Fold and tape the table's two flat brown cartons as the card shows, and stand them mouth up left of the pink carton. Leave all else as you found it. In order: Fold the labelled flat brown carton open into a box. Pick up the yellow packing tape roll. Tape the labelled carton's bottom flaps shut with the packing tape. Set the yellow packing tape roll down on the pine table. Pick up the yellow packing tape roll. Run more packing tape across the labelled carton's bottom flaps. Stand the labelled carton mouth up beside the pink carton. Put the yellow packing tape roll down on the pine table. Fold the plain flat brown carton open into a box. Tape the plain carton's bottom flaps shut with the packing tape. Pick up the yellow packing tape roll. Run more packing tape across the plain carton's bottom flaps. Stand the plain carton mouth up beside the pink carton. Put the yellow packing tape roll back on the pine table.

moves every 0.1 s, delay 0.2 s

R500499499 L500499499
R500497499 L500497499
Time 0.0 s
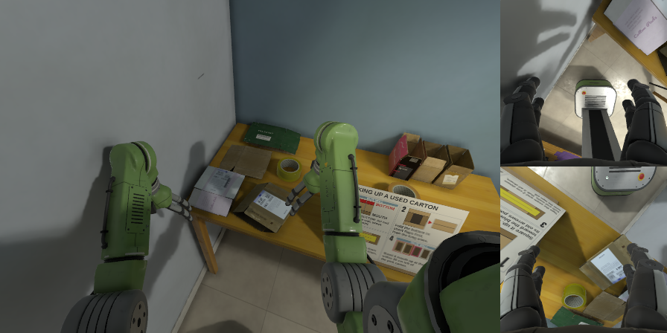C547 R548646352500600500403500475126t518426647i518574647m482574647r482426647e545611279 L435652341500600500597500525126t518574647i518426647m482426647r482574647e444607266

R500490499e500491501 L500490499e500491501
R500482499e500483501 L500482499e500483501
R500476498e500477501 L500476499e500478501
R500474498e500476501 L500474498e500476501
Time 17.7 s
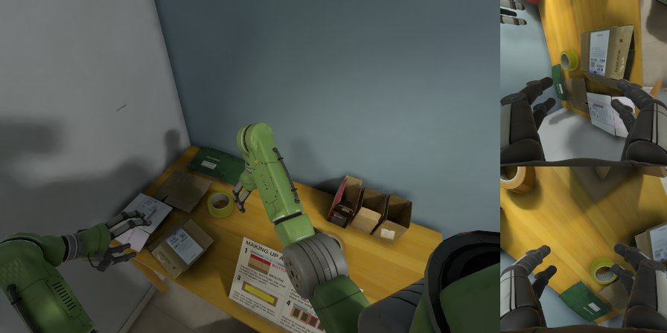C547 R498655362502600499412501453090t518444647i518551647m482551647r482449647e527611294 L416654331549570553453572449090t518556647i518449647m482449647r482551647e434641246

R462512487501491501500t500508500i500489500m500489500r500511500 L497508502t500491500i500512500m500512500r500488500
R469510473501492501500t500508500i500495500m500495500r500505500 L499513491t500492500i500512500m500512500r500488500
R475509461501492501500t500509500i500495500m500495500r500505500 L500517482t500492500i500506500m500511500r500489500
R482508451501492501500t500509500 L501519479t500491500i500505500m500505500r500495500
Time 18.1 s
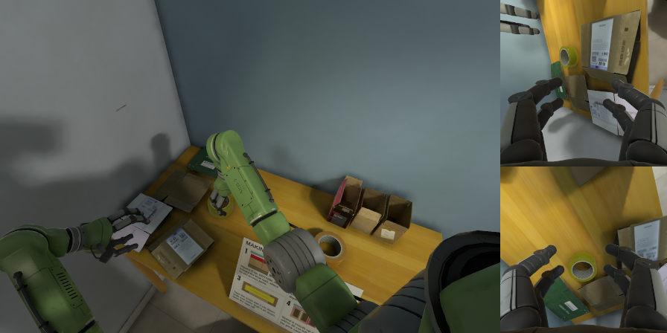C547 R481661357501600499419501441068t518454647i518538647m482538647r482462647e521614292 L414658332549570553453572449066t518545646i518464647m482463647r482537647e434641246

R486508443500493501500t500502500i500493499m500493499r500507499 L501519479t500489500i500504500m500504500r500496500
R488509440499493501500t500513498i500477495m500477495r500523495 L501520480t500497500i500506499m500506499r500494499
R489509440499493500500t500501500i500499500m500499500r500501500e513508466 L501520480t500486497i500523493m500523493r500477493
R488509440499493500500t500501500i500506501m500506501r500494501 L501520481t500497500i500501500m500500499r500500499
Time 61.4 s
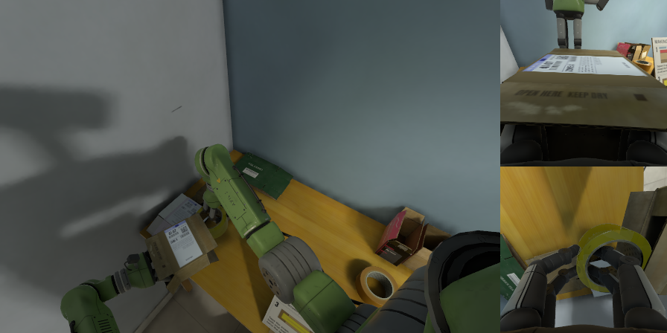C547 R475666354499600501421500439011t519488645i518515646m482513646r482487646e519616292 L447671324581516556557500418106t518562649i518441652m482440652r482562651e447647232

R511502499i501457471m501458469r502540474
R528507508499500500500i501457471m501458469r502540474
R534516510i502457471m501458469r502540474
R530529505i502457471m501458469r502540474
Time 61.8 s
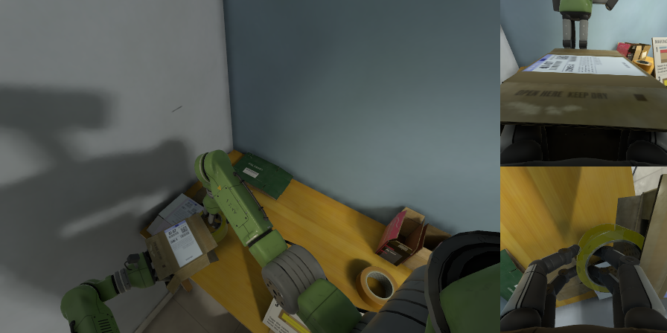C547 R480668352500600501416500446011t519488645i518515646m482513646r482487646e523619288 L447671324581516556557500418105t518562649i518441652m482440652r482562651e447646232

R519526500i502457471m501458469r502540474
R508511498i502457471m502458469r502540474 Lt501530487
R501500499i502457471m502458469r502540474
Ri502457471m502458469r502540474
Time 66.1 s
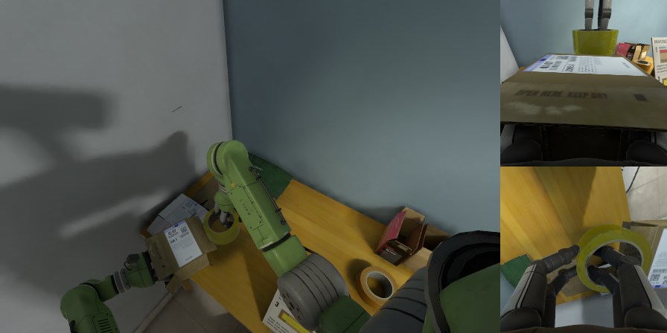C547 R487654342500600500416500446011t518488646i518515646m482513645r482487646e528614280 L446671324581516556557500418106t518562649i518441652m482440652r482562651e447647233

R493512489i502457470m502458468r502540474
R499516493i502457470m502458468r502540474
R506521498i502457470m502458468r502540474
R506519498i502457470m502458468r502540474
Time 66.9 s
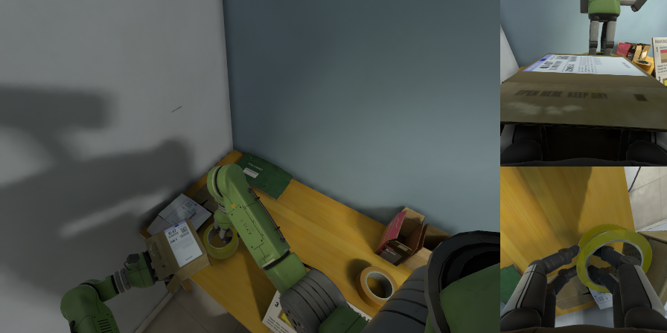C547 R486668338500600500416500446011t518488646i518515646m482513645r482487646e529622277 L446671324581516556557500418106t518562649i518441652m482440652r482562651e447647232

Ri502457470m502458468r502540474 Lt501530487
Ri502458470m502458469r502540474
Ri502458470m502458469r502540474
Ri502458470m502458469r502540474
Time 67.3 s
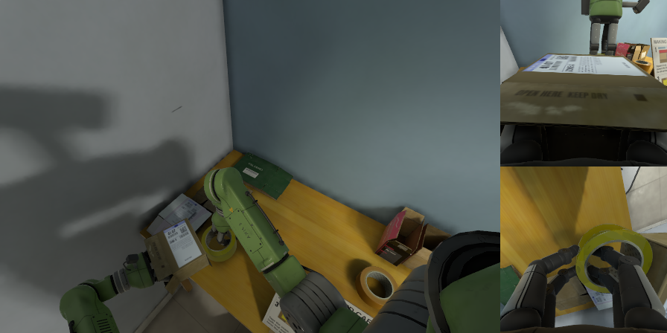C547 R484668336500600501416501446011t518488646i518514646m482512645r482487646e529623276 L446671324581516556557500418106t518562649i518441652m482440652r482562651e447647233

Ri502458471m502458469r502540474
Ri502458471m502458469r502540474
Ri502458471m502458469r502540474 Lt501530486
Ri502458471m502458469r502540474
R503498497500498500500i502458471m502458469r502540474
R517498490500490500500i502458471m502458469r502540474
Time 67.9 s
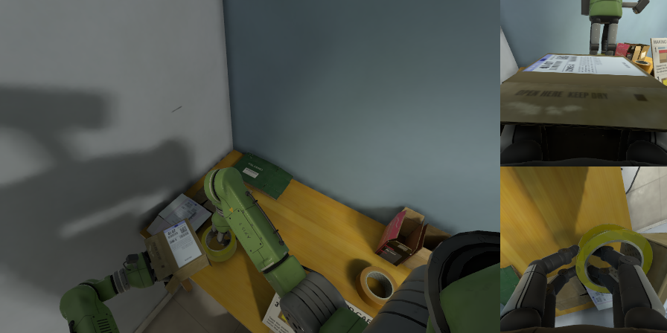C547 R484668336500600500416500446011t518488646i518514646m482512645r482487646e529623276 L446671324581516556557500417105t518562649i518441652m482440652r482562651e447647233

R529499480500483501500i502458470m502458469r502540474
R525499464500488501500i502457470m502458469r502540474
R511499452i502458470m502458469r502540474
R490499449i502458470m502458469r502540474
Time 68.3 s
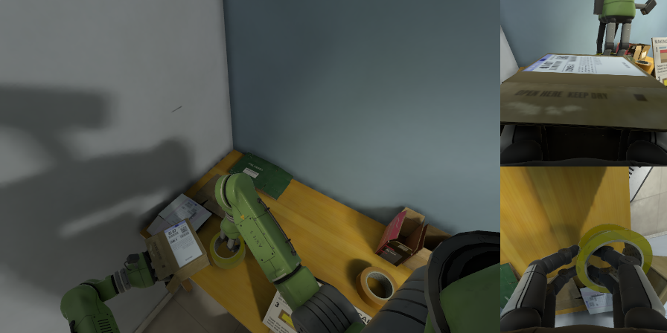C547 R492668330499600501425500433011t518488646i518514646m482512645r482487646e534623270 L447671324581516556557500418105t518562649i518441652m482440652r482562651e447647232

R473499454i502458470m502458469r502540474
R463500466i502458470m502458469r502540474e494500501
R462500479i502458470m502458469r502540474e486499508
R472499494i502458470m502458469r502540474e484499511 Lt501530487
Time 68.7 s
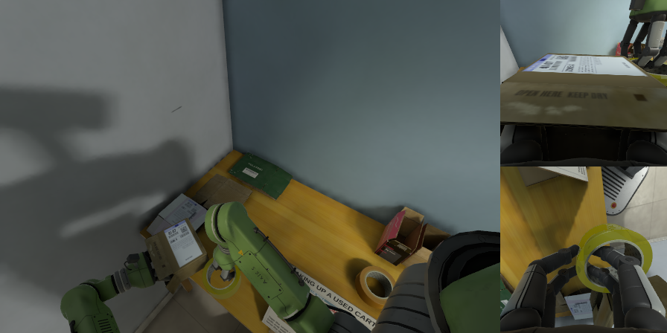C547 R486668311500600502426501432011t518488646i518514646m482513645r482487646e541625259 L446671324581516556557501418105t518562649i518441652m482440652r482562651e447647233

R484498504i502458470m502458469r502540474e487499510
R493498504i502458470m502458469r502540474
R498498502500500501500i502458471m502458469r502540474
R500498501i502459472m502457469r502540474
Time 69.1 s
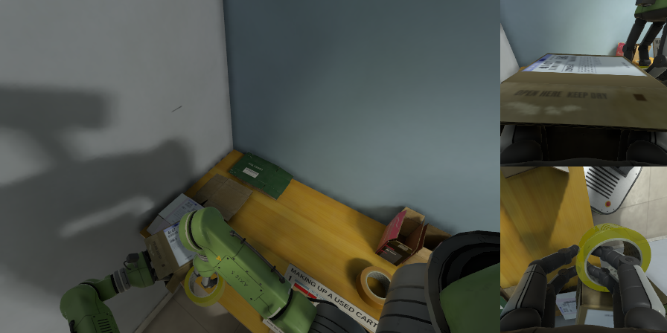C547 R475668308500600500426500432010t518487646i518513645m482513645r482487646e535624263 L446670324581516556557500418106t519562649i518440652m482440652r482562651e447647233

Ri502459472m502457469r502540474
Ri502459472m502457469r502540474
Ri502459472m502457469r502540474
Ri502460472m502457468r502540474
Ri502460473m502457469r502540474
Ri502460473m502457469r502540474
Ri502460473m502457469r502540474
Ri502460473m502457469r502540474 Lt500531486
Ri502460473m502457469r502540474
Ri502460473m502457469r502540474
Ri502460473m502457469r502540474
Ri502460473m502457469r502540474
Ri502460473m502457469r502540474
Ri502460473m502457469r502540474
Ri502460473m502457469r502540474
Ri502460473m502457469r502540474
Ri502460473m502457469r502540474
Ri502460473m502457469r502540474
Ri502460473m502457469r502540474
Ri502460473m502457469r502540474
Rt499531482i502460474m502457469r502540474
Ri502460474m502457469r502540474
Ri502460474m502457469r502540474
Ri502460474m502457469r502540474
Ri502460474m502457469r502540474
Ri502460474m502457469r502540474
R502498501i502460474m502457469r502540474
R504498502i502460474m502457469r502540474
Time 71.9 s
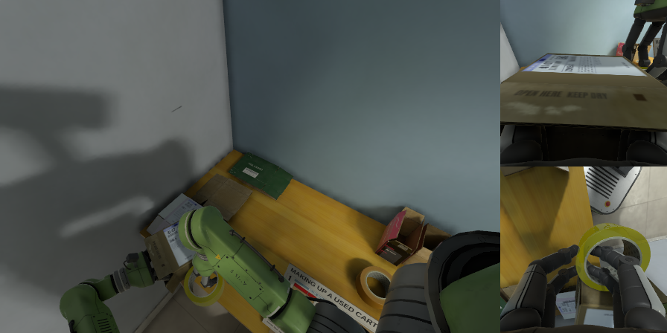C547 R475668308500600500427500432010t518487646i518513645m482513645r482487646e535624263 L446670324581516557557500418105t518562649i518440652m482440652r482562651e447647233

R509499505i502460473m502457468r502540474
R513499508i502460473m501457468r502540474
R515498510i502460474m501457469r502540474
R515498510i502460474m501457469r502540474
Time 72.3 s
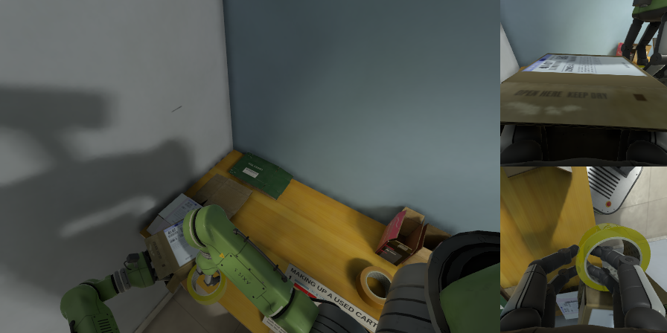C547 R479668310500600500427500432010t518487646i518514645m482513645r482487646e536624262 L446671324581516557557500418105t518562649i518440652m482440652r482562651e447647233

R518498509i502460474m501457469r502540474
R522499507t499531481i502460474m501457468r502540474
R522499513i502460474m501457469r502540474
R519499524i502460474m501457469r502540474
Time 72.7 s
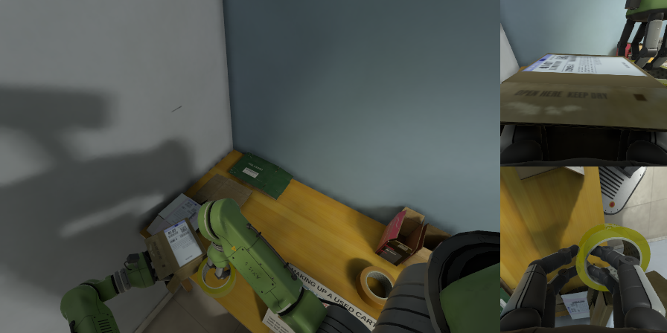C547 R485667314500600500427500432010t518487646i518514645m482513645r482487646e538623261 L446671324581516557557500418105t518562649i518440652m482440652r482562651e447647233

R512499532i502460474m501457469r502540474
R503499535i502460474m501457468r502540474
R494499528i502460474m501457468r502540474
R487499516i502460474m501457468r502540474
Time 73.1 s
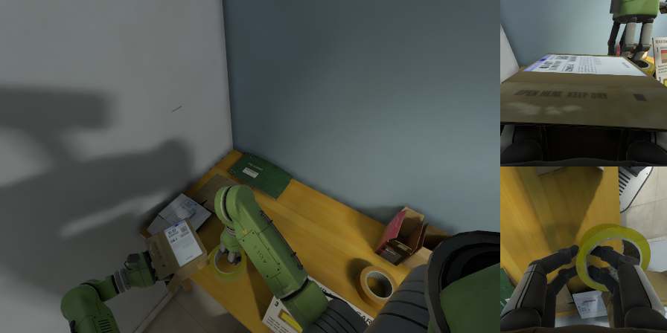C547 R491667325500600500427500432010t518487646i518514645m482513645r482487646e538623264 L446671324581516557558500418105t518562649i518440652m482440652r482562651e447647233

R484498513i502460474m501457468r502540474
R484498518i502460474m501457468r502540474
R483498523i502461475m501457469r502540474
R483499525i502460474m501458468r502540473
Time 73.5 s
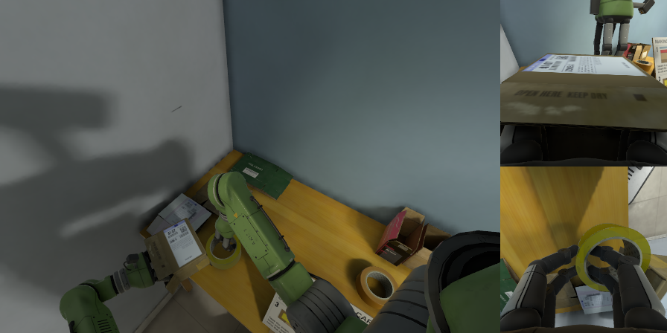C547 R485667335500600500426500432010t518487646i518514645m482513645r482487646e530622275 L446670324581516556557500418105t518562649i518440652m482440652r482562651e447647233

R484499525i502460474m501458468r502540473
R484498525i502460474m501457468r502540473
R483498525i502460475m501457469r502540474
R483498524i502460474m501458468r502540473
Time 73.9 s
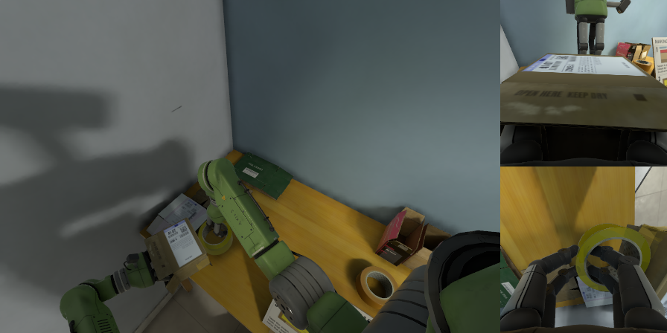C547 R479668345501600500426500432010t518487646i518514645m482513645r482487646e524620282 L446671324581516556557500418105t518562649i518440652m482440652r482562651e447647232

R484498524i502460475m501458469r502540474
R484498525i502460475m501458469r502540474e484487523
R488498523i502460474m501458469r502540474e487487521
R495498520i502460474m501457469r502540474
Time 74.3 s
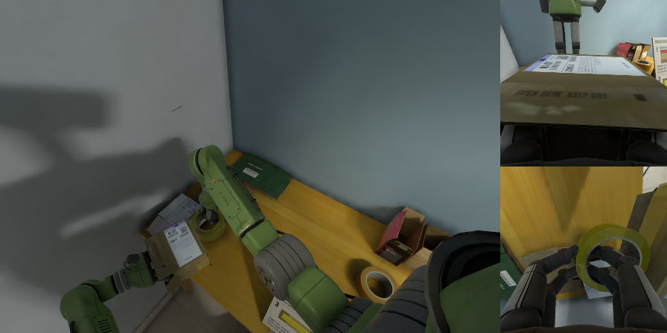C547 R471668358501600500426500432011t518487646i518514645m482513645r482487646e515615296 L446671324581516556557500418105t518562649i518440652m482440652r482562651e447647232

R491499517i502460474m501457469r502540474
R479498517i502460474m501457469r502540474
R470498512i502460474m501457468r502540474
R466498504i501460474m501457468r502540474
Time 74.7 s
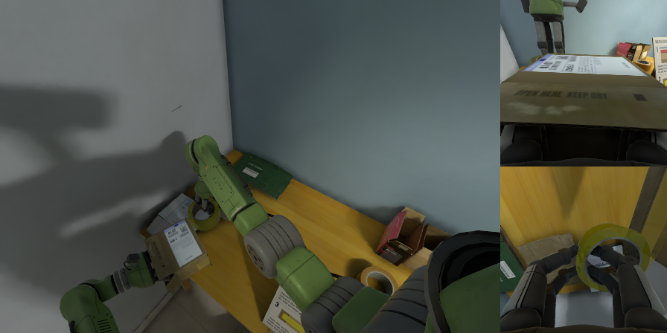C547 R464667366500600500426500432010t518487646i518514645m482513645r482487646e509609304 L446670324581516557557500418105t518562649i518440652m482440652r482562651e447647232

R470498493i501460474m501457468r501540474
R478498484i501460474m501457469r501540474
R485499482i501460474m501458469r501540474
R486499484i501460474m501458468r501541473
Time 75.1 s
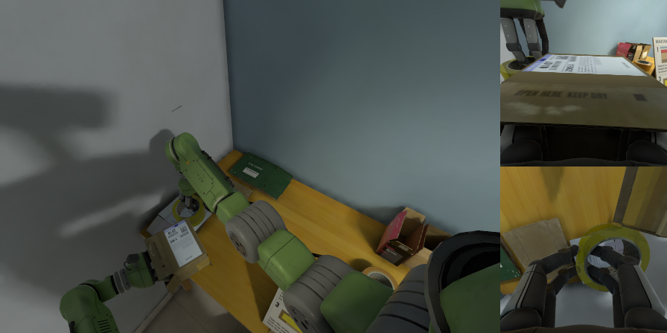C547 R453667366501600500426500432010t518487646i518514645m482513645r482487646e503605306 L447671323581516557557500418105t518562649i518440652m482440652r482562651e448647232

R485499485i501460474m501458469r501541473 Lt500530487
R484500486i501461475m501458469r501541474
R487500492i501461475m501458469r501541473 Lt500529487
R492500500i501461475m501458469r501541473
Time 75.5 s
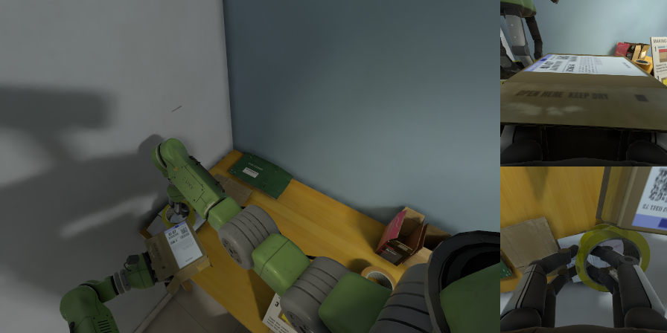C547 R445667360500600501426501433010t518487646i518514645m482512645r482486646e498605303 L447671323581516556557501418106t518563649i518441652m482440652r482562651e447647232

R501500505501502498500i501461474m501458468r501541473 L500497500495506508500e493495508
R511499506502505495500i501461475m501458469r501541474 L498496498489515521500
R516500504503507493500i501461475m501458469r501540474 L496494499486520530500
R519501503502508492500i501461475m501458469r501540474 L496494500487521533500
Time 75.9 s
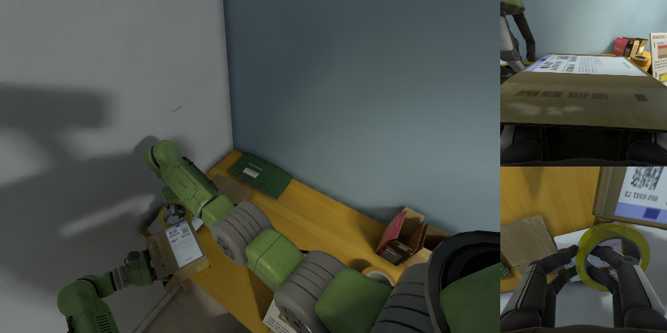C547 R445668361504600502424504435010t518487646i518513645m482513645r482487646e496604305 L446671323583532546548502412106t518562649i518441652m482440652r482562651e445646236

R519500503501508492500i501461475m501458469r501540474 L497495501490521533500
R519500502500507492500i501461475m501458469r501540473 L499495502492521533500t500529488
R520501501499507492500i501461475m501458469r501540473 L501496502495521534500
R521501501498508492500i501461475m501458469r501540473 L503496501498521534500
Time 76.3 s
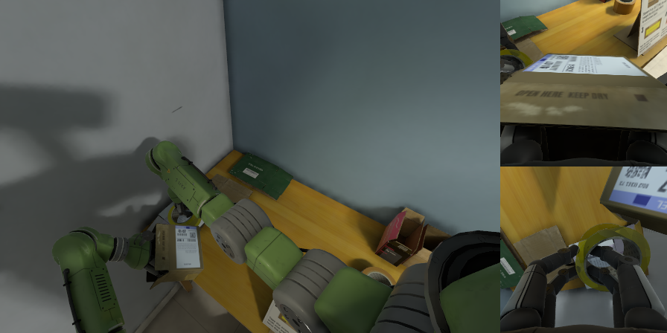C547 R452669363517599502419515443010t518487646i518513645m482513645r482487646e496602305 L443671322565575514518503402106t518562649i518441652m482440652r482562651e440641247

R521501500497507492500i501461475m501458469r501540473 L504497500500520532500
R521501499496506492500i501461475m501458469r501541473 L504498500502519531500t500529487
R515500498497504495500i501461475m501458469r501541473 L503499500503514522500
R507499499i501461475m501458469r501541473 L502498500502506510500
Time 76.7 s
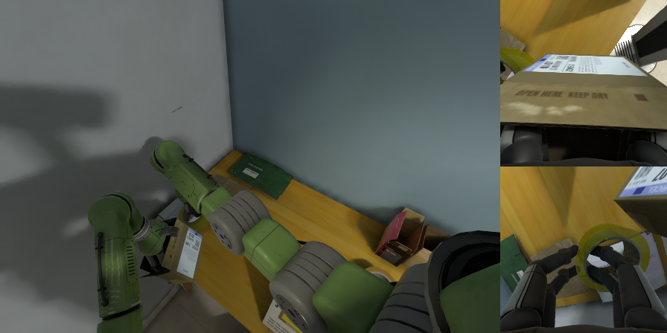C547 R461671363529596496416523450010t518487646i518514645m482513645r482487646e495598309 L443670323524597500487504401106t519563649i518441652m482440652r482562651e444635251

Ri501461475m501458469r501541473
R501498499500500500500t500532480i501461475m501458469r501541473
Ri501461475m501458469r501541473 Lt500530486
Rt499532480i501461475m501458469r501541473
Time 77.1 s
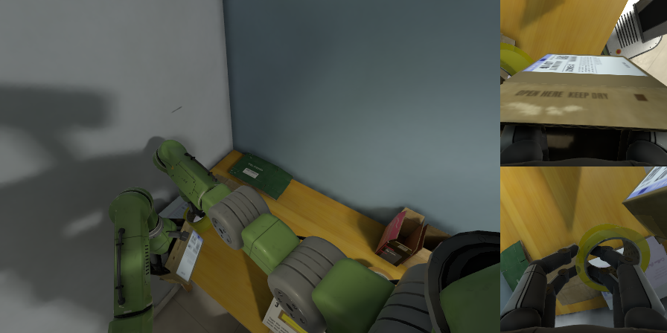C547 R462671363530595494416524451010t518487646i518514645m482513645r482487646e495598310 L443670323515599501481504402106t519562649i518441652m482440652r482562651e446636251

Ri501461475m501458469r501541473
Ri501461475m501458469r501541473
Ri501461475m501458469r501541473
Ri501461475m501458469r501541473
Ri501461475m501458469r501541473
Ri501461475m501458469r501541473
Ri501461475m501458469r501541473
Ri501461475m501458469r501541473
Ri501461475m501458469r501541473
Ri501461475m501458469r501541473
Ri501461475m501458469r501541473
Ri501461475m501458469r501541473
Ri501461475m501458469r501541473
Ri501461475m501458469r501541473
Ri501461475m501458469r501541473
Ri501461475m501458469r501541473
Ri501461475m501458469r501541473
Ri501461475m501458469r501541473
Ri501461475m501458469r501541473
Ri501461475m501458469r501541473
Ri501461475m501458469r501541473
Ri501461475m501458469r501541473
Ri501461475m501458469r501541473
Ri501461475m501458469r501541473
Ri501461475m501458469r501541473 Lt499531486
Ri501461475m501458469r501541473
Ri501461475m501458469r501541473
Ri501461475m501458469r501541473
Ri501461475m501458469r501541473
Ri501461476m501458470r501541473
Ri501461476m501458470r501541473
R505499502i501461476m501458470r501541473
R516499514i501461475m501458469r501541473
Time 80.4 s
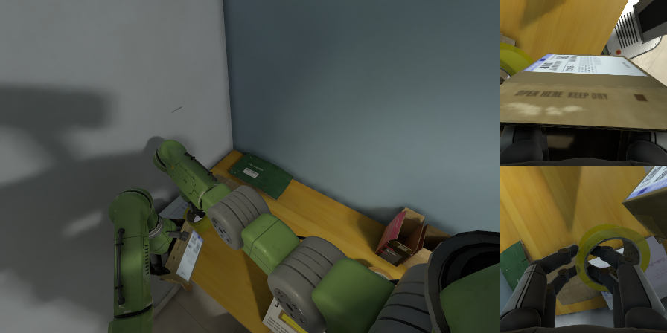C547 R462671363530595494416524451010t518487646i518514646m482513645r482487646e495598310 L443670323515599501481504402106t518562649i518441652m482440652r482562651e446636251

R527500523500498501500i501461475m501458469r501541473
R536504517499490504500i501461475m501458469r501541472
R541509508498484506500i501461475m501458469r501541472
R546511504498480507500i501461475m501458469r501541472 L502499500501498495500
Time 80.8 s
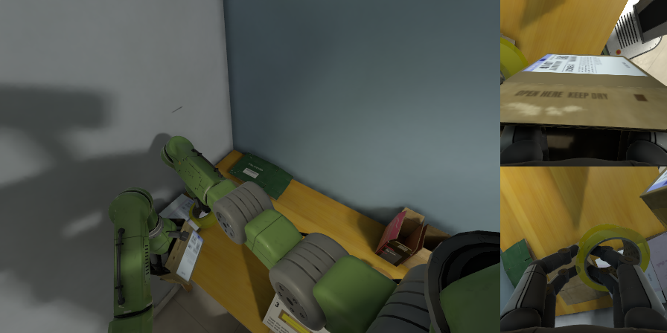C547 R469671369530595494416524451010t518487646i518514646m482513645r482487646e498598313 L443670323515599501481504402106t518562649i518441652m482440652r482562651e446636251

R552511505499476509500i501461475m501458469r501541472 L503499501502492482500
R558514506498474510500i501461476m501458470r501541473 L503499503504486471500
R561516507497473509500i501461476m501458470r501541473 L503499504505484467500
R561518508497473509500i501461475m501458469r501541472e538512491 L504499503506484467500
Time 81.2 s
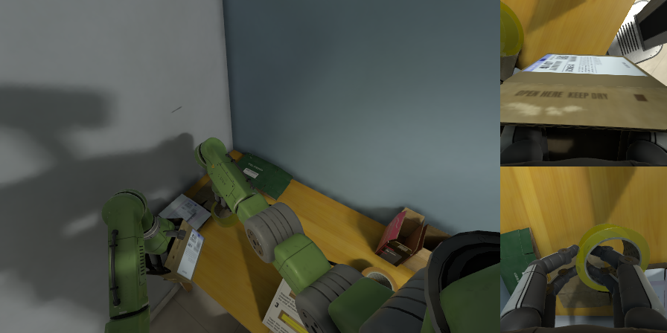C547 R487676372520598500433513427010t518487646i518514646m482513645r482487646e514610306 L443670323527596503487507401106t518562649i518441652m482440652r482562651e444636251

R559522508498473509500i501461475m501458469r501541472e534509495 L505500499506484467500
R550527506498476508500i501461475m501458469r501541472 L507501494505484467500
R531534503499485505500i501461475m501458469r501541472 L508501490505484466500
R514534501500493502500i501461476m501458470r501541473 L509501488506484466500
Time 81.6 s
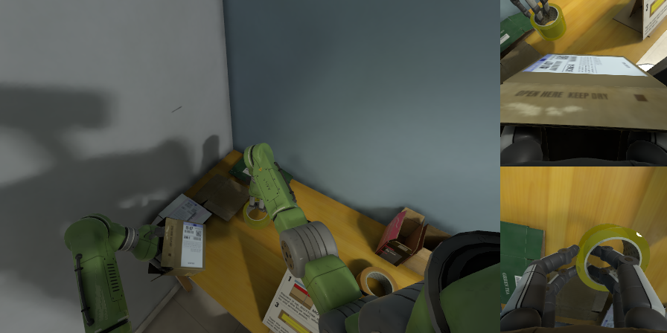C547 R516686377503600501471502404010t518487646i518514646m482513645r482487646e534617301 L447669325571567524521513403106t518562649i518441652m482440652r482562651e441640243

R504524499i501461475m501458469r501541472 L510501486506484467500
R499512499t500521489i501474487m501472484r501527486 L509501487504487472500
Rt500504499i500495499m500494499r500505499 L505501492502493484500
R499505497t500499500i500501500m500501500r500499500 Lt500531486e502491498
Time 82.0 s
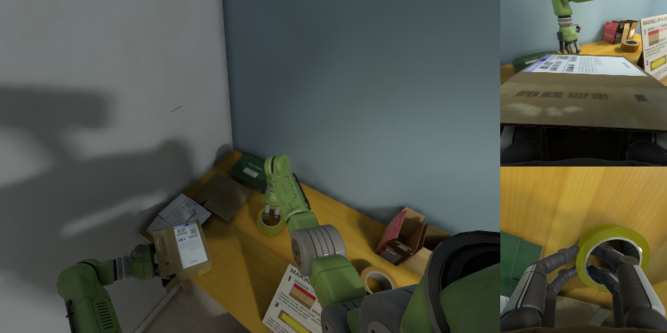C547 R522698378500600500481500402010t518487646i518514645m482513645r482487646e536620303 L451668321585524547547503412106t518562649i518441652m482440652r482562651e447644232

Rt500499500i500501500m500501500r500499500 Le499490501
Rt500499499i500502500m500502499r500499499 Le499491500
Rt500498500i500502500m500502500r500499500 Le500492500
Rt500493499i500508500m500508500r500493499 Le500492500
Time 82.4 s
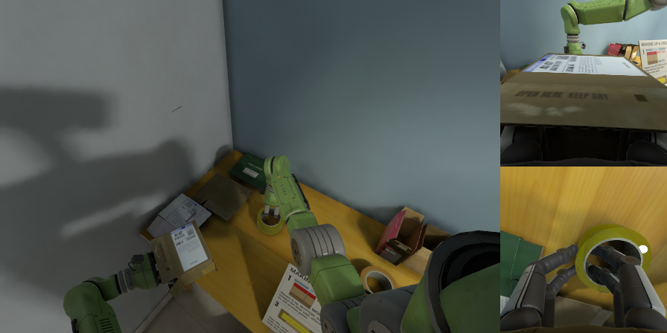C547 R522698378500600501481501402016t519484647i518516646m482515646r482484647e535620303 L452668321585516550551500414106t518562649i518441652m482440652r482562651e448643232

Rt499490500i500509500m500511501r500490500 Le500492500
Ri500507501m500508501 Le499492500
Rt500497501r500496501 Le500492501
R500496500t500496500i500505500m500504500r500496500 Le500492501
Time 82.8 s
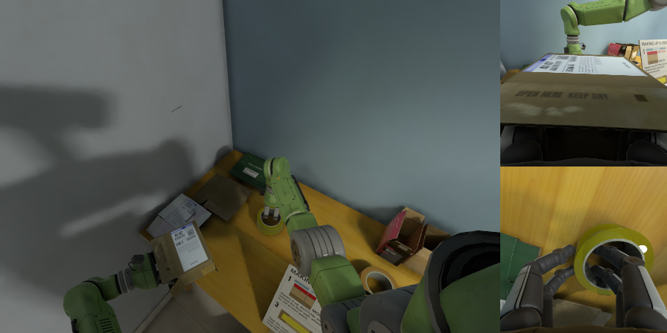C547 R522699377500600500481500402031t518476646i518523646m482523646r482477646e535620303 L452668320585517550551500414106t518562649i518441652m482440652r482562651e448643231

R500490500t500496500i500505500m500505500r500496500 Le500492501
R501482499t500496500 Le499492500
R501473498 Le499492500
R499466494500504500500 Le499492500
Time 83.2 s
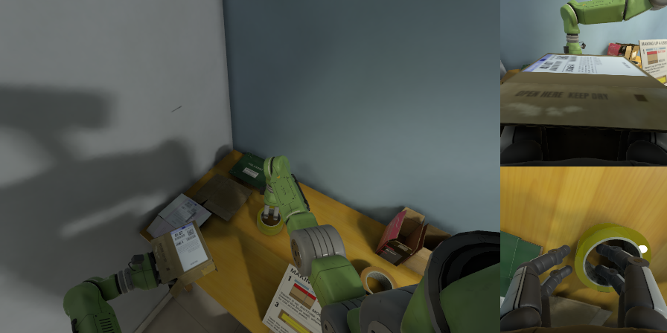C547 R522696377500600500481500402041t518471646i518528647m482528646r482472646e536619302 L452668320585517550551500414106t518562649i518441652m482440652r482562651e448643231

R494465483500513500500 Le499492500
R490467470499522500500 Le499492500
R485467456499529500500 Le499492500
R481465445499532500500 Le499492500
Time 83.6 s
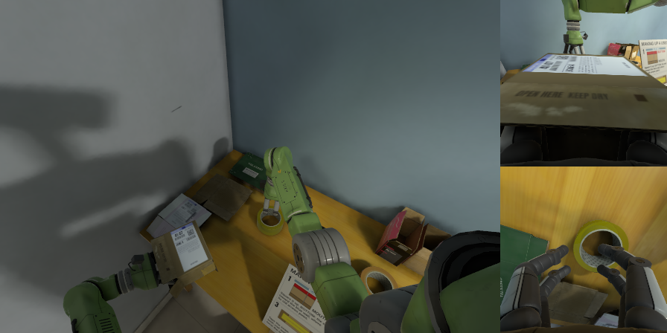C547 R520682373500600501468501405043t518470647i518530647m482530646r482470646e536617294 L452668320585517550551500414106t518562649i518441652m482440652r482562651e448643231

R480463439499533500500 Le499492500
R481462443498532500500 Lt500532485e500492500
R486465457498530500500e502496476 Le499493501
R489471471498526500500
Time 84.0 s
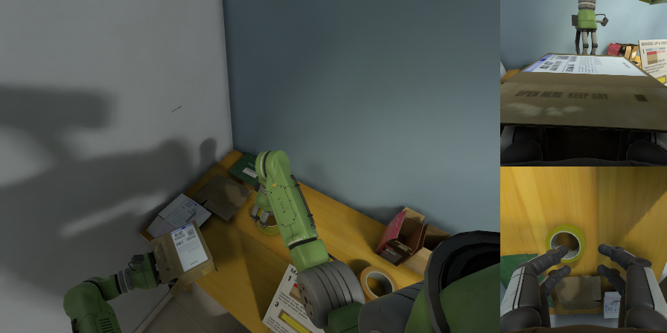C547 R513669353500600502433502426043t518470647i518530647m482530646r482470646e537618279 L452668320585516550551500414106t518562649i518441652m482440652r482562651e448643232

R490477479498520500500
R486482476498519500500e499497492
R475487461498525500500
R466493448499531500500
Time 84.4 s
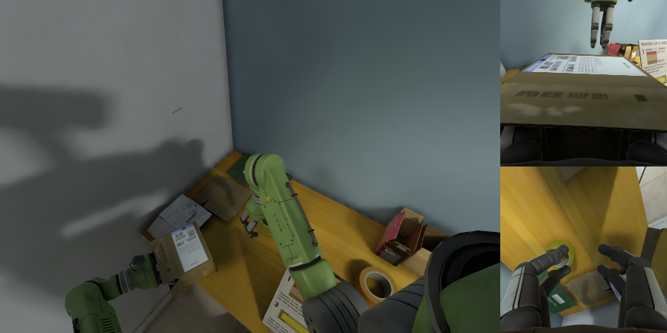C547 R507655337500600502408501460043t518470647i518530647m482530646r482470646e538617269 L452669321585516550551500414106t518562649i518441652m482440652r482562651e448643232

R465497445499533500500
R466500447499533501500
R466501448499533501500
R468505450499533500500
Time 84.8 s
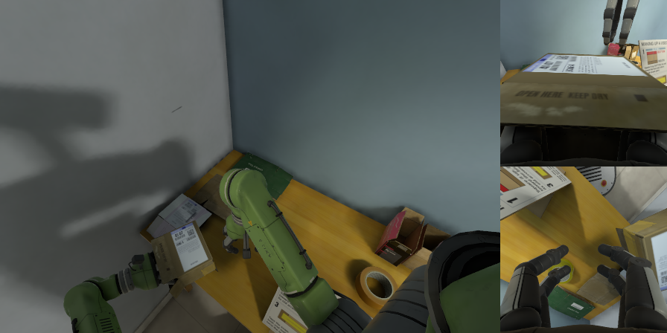C547 R493652317501600501400501504043t518470647i518530647m482530646r482470646e540618261 L452669321585516550551500414106t518562649i518441652m482440652r482562651e448643232

R472511456498534501500
R478520464499528501500e500515497 Le500499500
R485530475499515501500e501520498 Le500498500
R492540485499505501500e504522497 Le500498500
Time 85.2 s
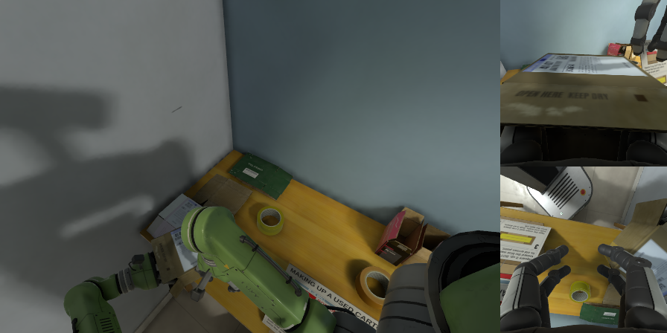C547 R480655297501600501414500551043t518470647i518530647m482530646r482470646e540621258 L452669321585517550551500414106t518562649i518441652m482440652r482562651e448643232

R497551493
R499548498e506523497 Le500499500
R500527499
hold
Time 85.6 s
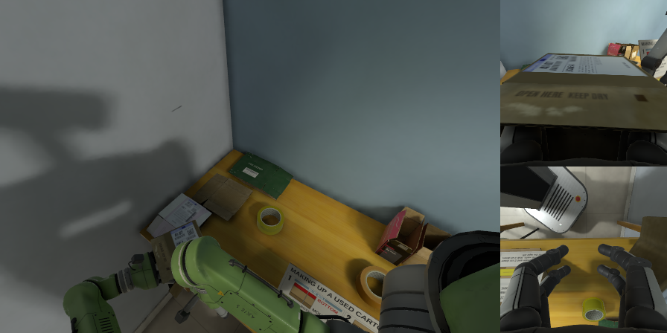C547 R477673291501600500418501558043t518470647i518530647m482530646r482470646e542630257 L452668321585517550551500414106t518562649i518441652m482440652r482562651e448641232

R500501499
hold
hold
hold
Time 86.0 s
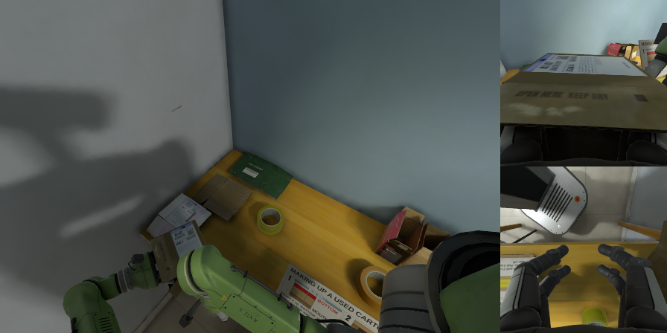C547 R476677291500600500418500558043t518470647i518530647m482530646r482470646e543631256 L452668321585517550551500414106t518562649i518441652m482440652r482562651e448641232

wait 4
R497500506
R496500513
R504499514500498500500
R514499511500495500500
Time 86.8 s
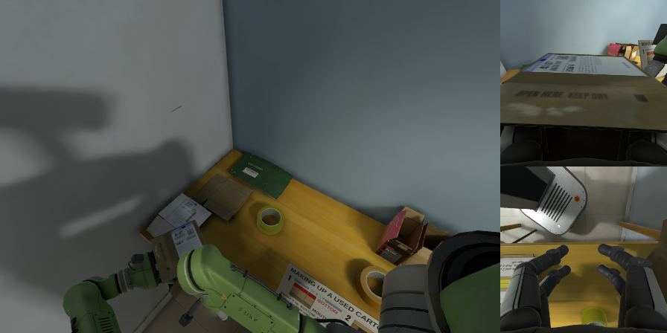C547 R476678292500600500418500558043t518470647i518530647m482530646r482470646e542631257 L452668321585517550551500414106t518562649i518441652m482440652r482562651e448641232

R522499513501486500500 Lt501532485
R526499516500475500500
R527499520500463500500m500502500
R525500524500453500500
